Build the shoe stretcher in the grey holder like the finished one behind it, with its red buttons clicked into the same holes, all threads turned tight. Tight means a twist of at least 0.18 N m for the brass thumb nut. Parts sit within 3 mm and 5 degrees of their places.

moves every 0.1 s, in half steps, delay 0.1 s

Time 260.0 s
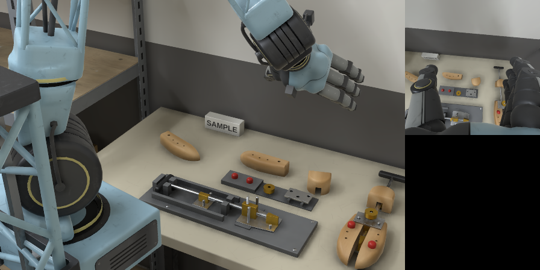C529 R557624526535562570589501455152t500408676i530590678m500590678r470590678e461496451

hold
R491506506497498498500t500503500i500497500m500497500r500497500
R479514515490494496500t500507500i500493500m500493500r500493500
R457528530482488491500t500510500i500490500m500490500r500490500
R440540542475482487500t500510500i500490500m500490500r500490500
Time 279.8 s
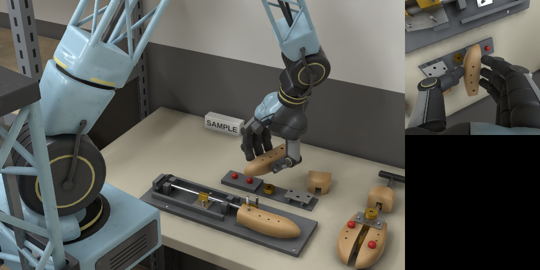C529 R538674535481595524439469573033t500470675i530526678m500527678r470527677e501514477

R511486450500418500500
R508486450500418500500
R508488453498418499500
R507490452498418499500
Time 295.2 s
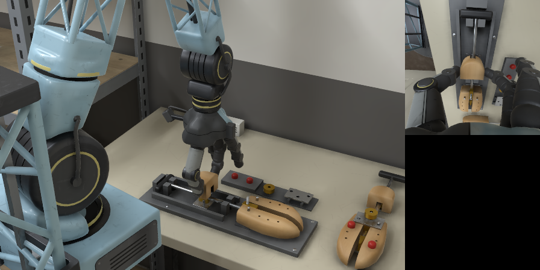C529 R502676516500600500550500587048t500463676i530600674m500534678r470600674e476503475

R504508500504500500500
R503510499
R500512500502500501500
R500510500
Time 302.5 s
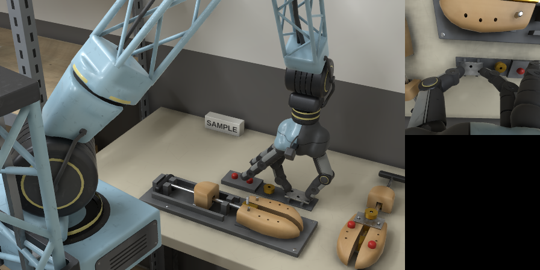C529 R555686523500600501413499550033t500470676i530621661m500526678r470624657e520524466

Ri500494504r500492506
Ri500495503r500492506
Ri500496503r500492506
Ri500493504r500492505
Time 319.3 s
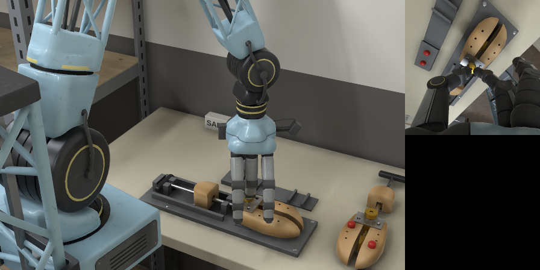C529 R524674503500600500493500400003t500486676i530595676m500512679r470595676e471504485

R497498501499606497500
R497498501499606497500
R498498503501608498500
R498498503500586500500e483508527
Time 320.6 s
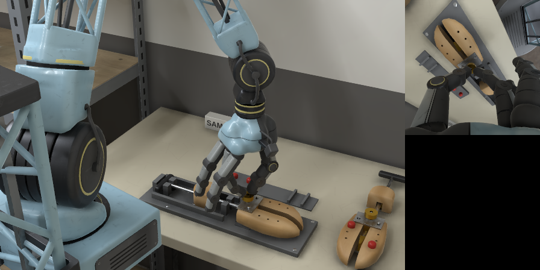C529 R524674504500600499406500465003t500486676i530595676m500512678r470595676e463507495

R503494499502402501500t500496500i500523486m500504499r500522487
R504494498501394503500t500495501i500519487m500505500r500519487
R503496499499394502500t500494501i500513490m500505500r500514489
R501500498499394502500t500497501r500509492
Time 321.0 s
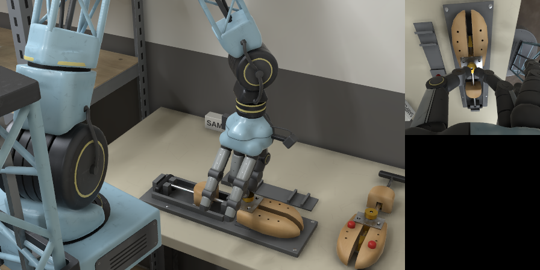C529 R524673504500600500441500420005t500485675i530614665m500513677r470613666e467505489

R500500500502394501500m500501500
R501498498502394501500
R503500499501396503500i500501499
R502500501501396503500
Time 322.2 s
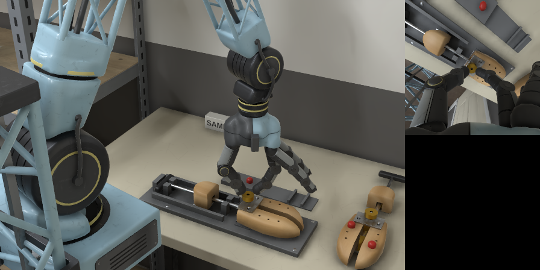C529 R525673504500600500599500511013t500481676i530625657m500517678r470624657e478503474

R499500502499394502500
R499500502501394503500
R498500499502396501500
R498500499502396501500
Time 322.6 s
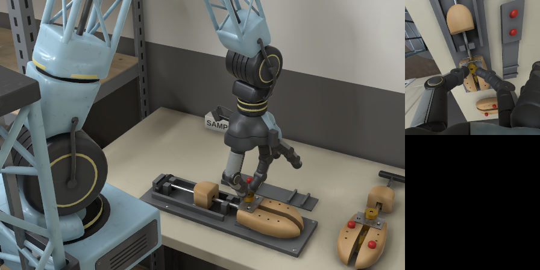C529 R525673505500600499566501575013t500481676i530625657m500517678r470624657e482503470

R497500501502396501500
R497500501501394503500
R498500499501394503500
R500500500501396503500
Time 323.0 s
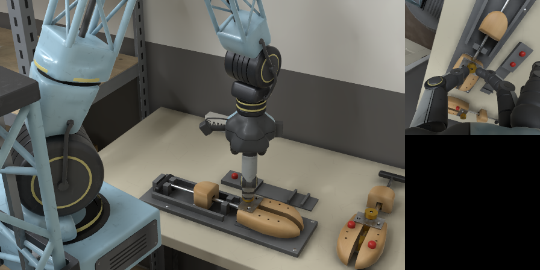C529 R524673505500600500508500600013t500481676i530625657m500517678r470624657e485503465

R498498499502396501500
R498500499502396501500
R498502499500396500500
R501504498500394500500
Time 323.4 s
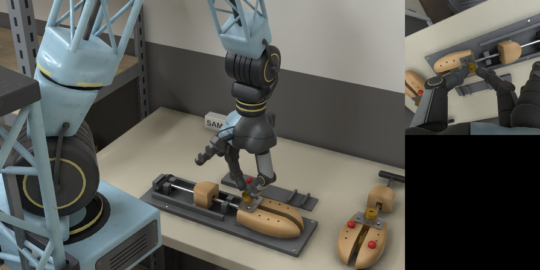C529 R524673505500600500431500573013t500481676i530625657m500517678r470624657e489504460

R500504500502392501500
R499502497501398503500
R499502497500434500500
R500502500500474500500
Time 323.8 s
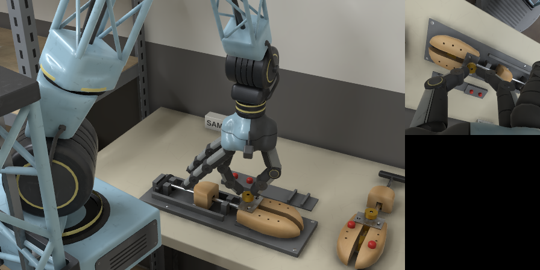C529 R524673504500600499400500507013t500481676i530625657m500517678r470624657e494506454

R499500502
hold
hold
Rt500504500m500497501
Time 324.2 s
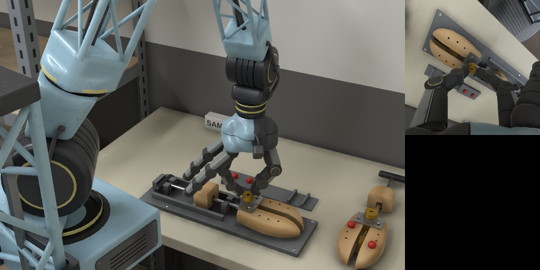C529 R524674504500600499400500495013t500481676i530625657m500517678r470624657e494506453

R500500500500502500500t500506500m500496501
R500500500500504500500m500495500
R500500500500504500500t500506500m500494500
R500500500500506500500t500506499m500494499
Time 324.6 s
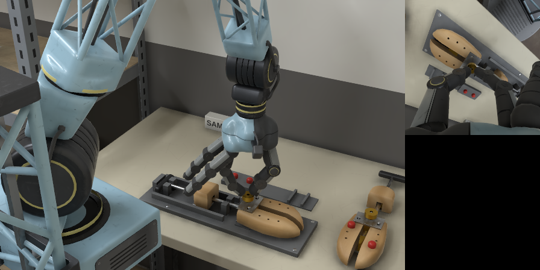C529 R524673504500600499400500497006t500485676i530625657m500514679r470624657e494506453

R500502500500510500500t500503499m500495498r500500501
R500502500500520500500t500508496i500495504m500486493r500497503
R500502500500536500500t500514493i500493506m500477488r500493506
R499502502500564500500t500516492i500493506m500473486r500493506
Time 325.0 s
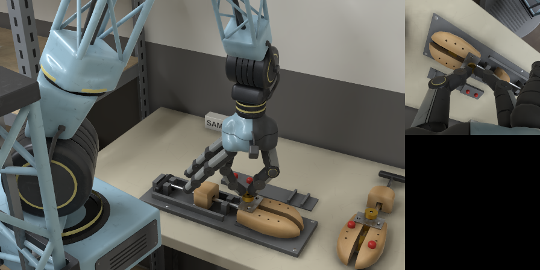C529 R524673504500600499400500504002t500487676i530624658m500512679r470625657e494506454

R499502502498590499500i500492506r500492506
R501502503498606499500i500492506r500492506
R502502501498608499500i500492506r500492506
R502502501501608498500i500492505r500492505
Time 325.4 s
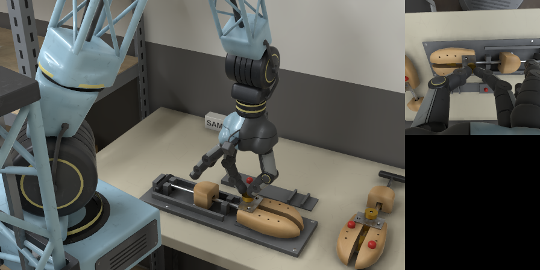C529 R524673505500600499423500564002t500487676i530613666m500512679r470614665e490505459

R502502501499608497500i500492505r500492505
R500502500499608497500i500492505r500492505
R500502500498608499500i500492505r500492505
R501502498500608500500i500493504r500492505
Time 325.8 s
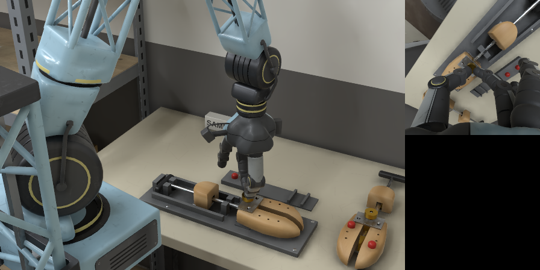C529 R524673505500600500488501599002t500487676i530604672m500511678r470605672e486504465

R501502498498608499500
R501502498498608499500
R499502497498606499500
R499502497499606497500
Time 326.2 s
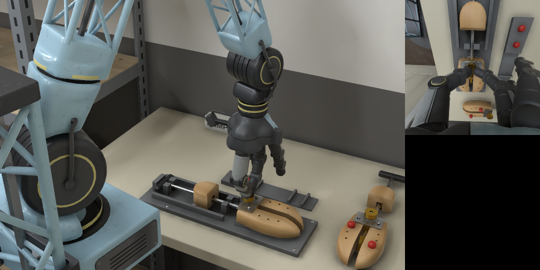C529 R525673505500600499559501581002t500487676i530599675m500511678r470598676e483504470

R499502497499608497500
R499502497498608499500
R499502497498608499500
R498502499498608499500
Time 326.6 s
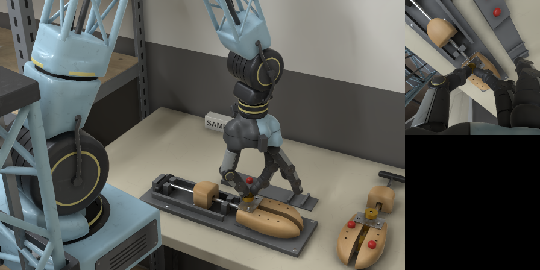C529 R525674504500600500596500528002t500487676i530598675m500512678r470598676e479504474

R498502499499608497500
R498502499498606499500
R498502499498606499500
R498502499498606499500e483504523
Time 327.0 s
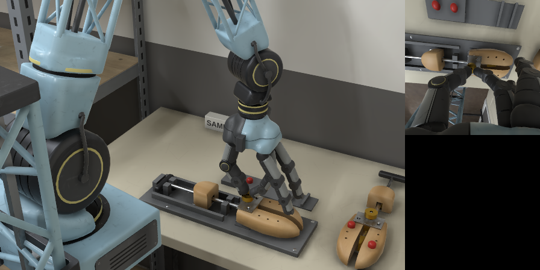C529 R525674504500600500585500447002t500487676i530598675m500512678r470598676e475504479

R498502499499608497500
R498502499499608497500
R498502499498608499500
R499502502498606499500
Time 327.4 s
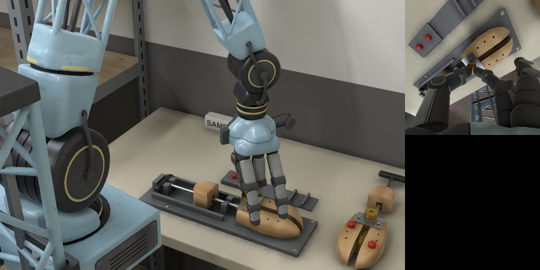C529 R524674504500600500525500403002t500487676i530598675m500512679r470598676e472504484

R499502502498606499500
R499502502498606499500
R499500502498608499500
R499500502498608499500
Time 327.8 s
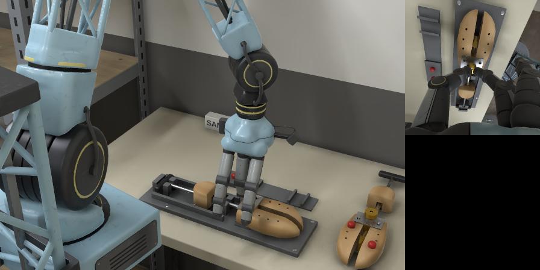C529 R524674504500600500461500408002t500487676i530598675m500512679r470598676e467506490

R501500503499610497500
R501500503499594497500
R501500503500556500500
hold
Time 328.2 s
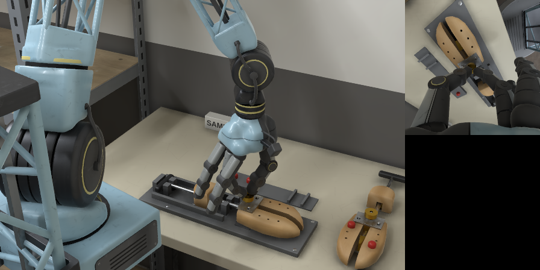C529 R524674504500600499407500463002t500487676i530598675m500512679r470598676e461508498

hold
R500500500500474500500i500499500r500501499
R501500498500448500500t500513494i500504498m500479489r500506497
R501498498500418500500t500504497i500515491m500491495r500514492
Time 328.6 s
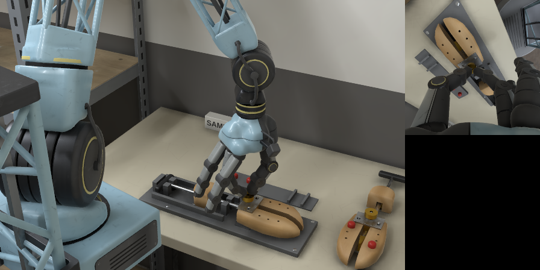C529 R524674504499600499410499457002t500487676i530598675m500512679r470598675e461509499

R501494498500398500500t500496500i500516490m500502499r500523484
R501494498501386503500t500494500i500516489m500505499r500520485
R503496499501386503500t500494500i500515489m500506500r500514488
R503500499501390503500i500511491m500504500r500507494
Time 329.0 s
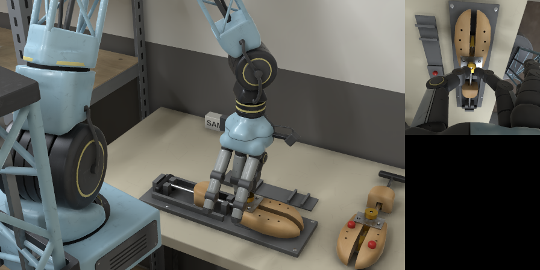C529 R524673504500600499459499409008t500483676i530615664m500514677r470620661e465506492

R503500499502394501500t500499500i500507494
R501500498502394501500
R501500498502396501500
R502500501499396502500
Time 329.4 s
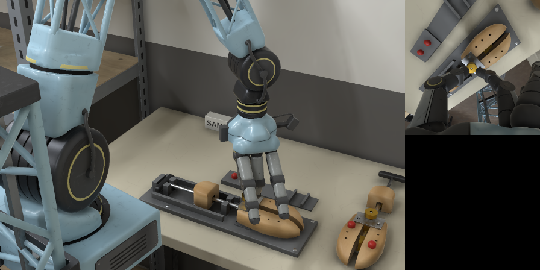C529 R525673504500600500524500403012t500481676i530624657m500517678r470625656e470505485

R502500501499396502500
R501500503501394503500
R502500501501394503500
R502500501502396501500
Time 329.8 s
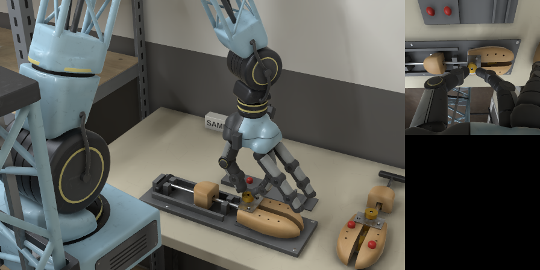C529 R525673504500600499588500452012t500481676i530625657m500517678r470625657e474504480

R499500502502396501500
R499500502501396503500
R499500502501394503500
R499500502501396503500
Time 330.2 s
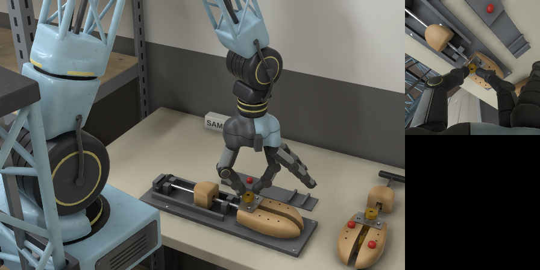C529 R525673504500600499599500515012t500481676i530625657m500517678r470625657e477504475

R499500502502396501500
R500500500502396501500
R498500499501394503500
R497500501499394502500
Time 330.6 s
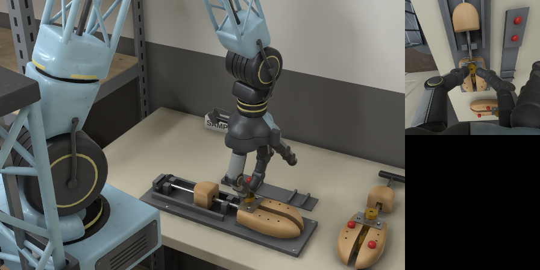C529 R525673505500600500556500583012t500481676i530625657m500517678r470625657e481503471

R497500501502396501500
R497500501502396501500
R498498499501396503500
R500500500499394502500e524502470
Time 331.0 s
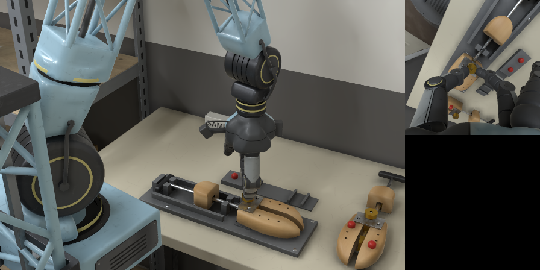C529 R524673505500600500485500599012t500481676i530625657m500517678r470625657e484504466

R500500500502396501500
R499502497502396501500
R498502499502396501500
R498504499500394500500
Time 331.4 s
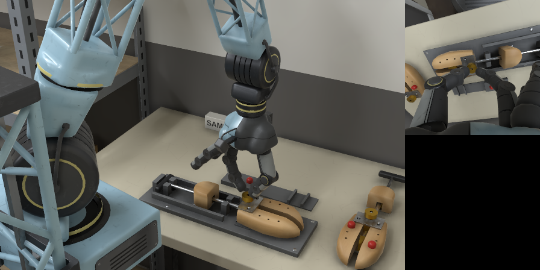C529 R524673504500600500429500570012t500481676i530625657m500517678r470625657e488504460

R499504497502392501500
R499502497501404503500
R501500498500442500500
R502500501
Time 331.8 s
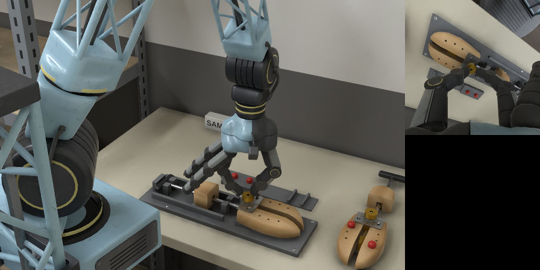C529 R524674504500600499400500499012t500481676i530625657m500517678r470625657e493506454

R499500502500498500500
hold
hold
R500500500500502500500
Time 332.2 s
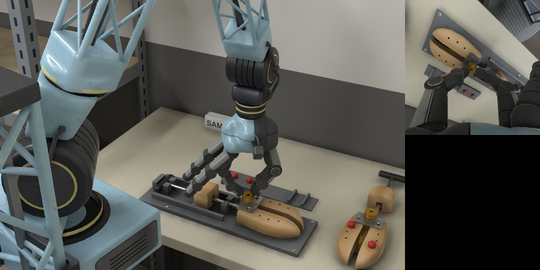C529 R524674504500600499400500495012t500481676i530625657m500517678r470625657e494506454

R500500500500504500500t500504500m500497500
Rm500496500
R500500500500504500500t500505500
R500500500500506500500t500505500m500496500
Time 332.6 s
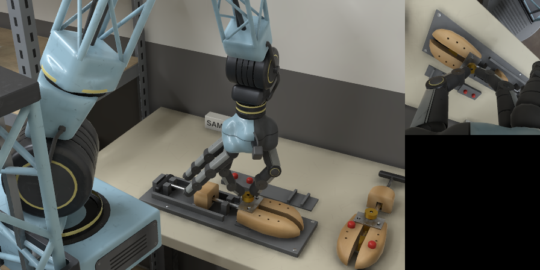C529 R524674504500600499400500497007t500484676i530625657m500514678r470625657e494506454

R500500500500508500500t500505500m500496500
R498500499500520500500t500505500m500501500
R500502500500536500500t500502499m500496498r500499501
R499502502500566500500t500508496i500495505m500486494r500494505
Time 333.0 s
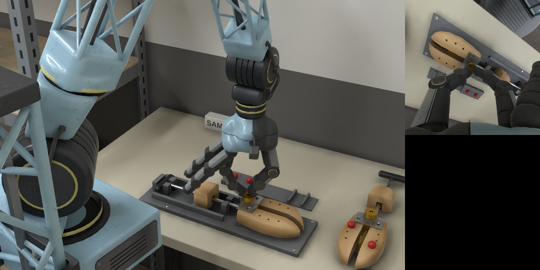C529 R524674504500600500400500507003t500487676i530625657m500513678r470625657e493506454

R499502502498590499500t500514492i500493506m500477489r500493506
R499502502498604499500t500516492i500493506m500474488r500493506
R500502500498608499500i500492506r500492506
R502502501500608500500i500492506r500492506
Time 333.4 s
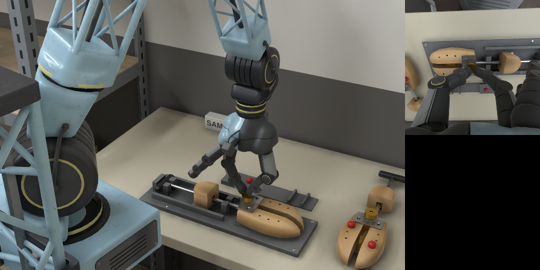C529 R524674505500600499423500564002t500487676i530618663m500512678r470618663e490505459

R500502500498608499500i500492506r500492506
R500502500499606497500i500492505r500492505
R500502500499606497500i500492505r500492505
R501502498498606499500i500493504r500492505
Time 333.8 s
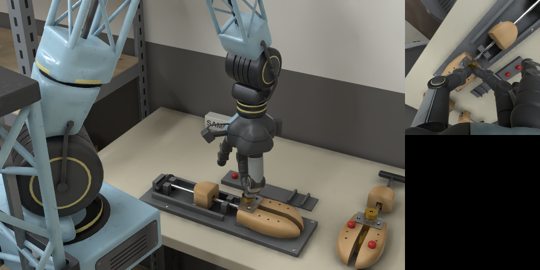C529 R525674505500600500488500599002t500486676i530608670m500512678r470608670e486504465

R501502498498608499500i500492504r500492504
R501502498498608499500
R501502498498608499500i500494503r500496502
R501502498500606500500i500494503r500495502
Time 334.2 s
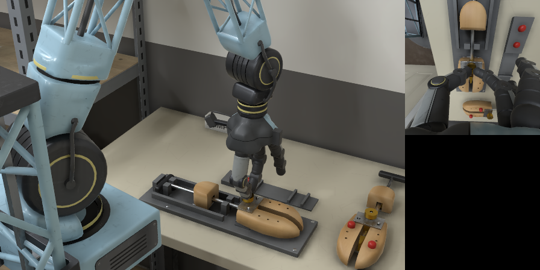C529 R525674505500600499559500581002t500486676i530600674m500512678r470599674e482504470

R499502497499606497500
R499502497499606497500
R498502499498608499500
R498502499500608500500
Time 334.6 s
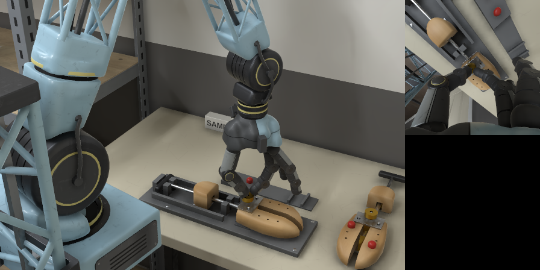C529 R525674504500600500598500519002t500486676i530595676m500512678r470595676e479504475

R498502499498606499500
R498502499498606499500
R498502499498608499500
R498502499499608497500
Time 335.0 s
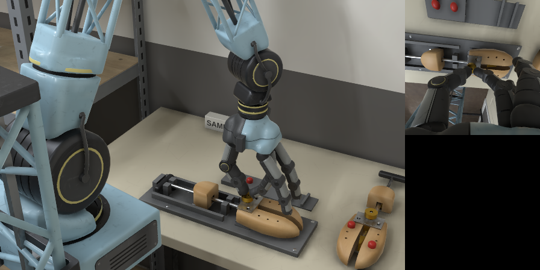C529 R525674504500600499585500447002t500487676i530595676m500512678r470595676e475504480

R498502499499606497500
R498502499499606497500
R500502500498606499500
R499502502498608499500
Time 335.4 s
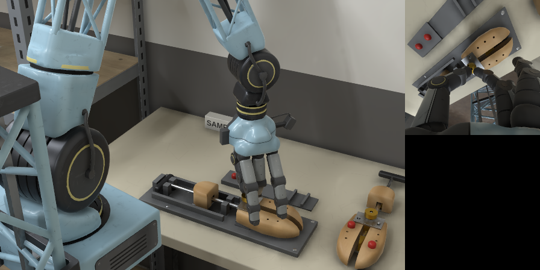C529 R524674503500600500534500406002t500487676i530595676m500512678r470595676e471505485

R499502502499608497500
R499502502499608497500
R499502502499610497500
R501500503501612498500
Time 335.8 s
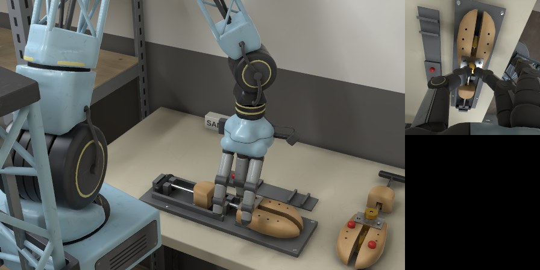C529 R524674504500600499461499408002t500487676i530595676m500512678r470595676e466506492

R501500503501612498500e474514541
R501500503500592500500
R502500501498550499500
hold
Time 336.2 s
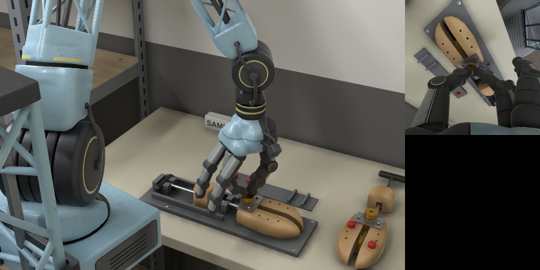C529 R524674504499600500407499464002t500487676i530595676m500512678r470595676e461509500

hold
R501500498500476500500
R501500498500450500500t500512494i500506497m500481490r500506497
R501498498500420500500t500503498i500517491m500493496r500517491
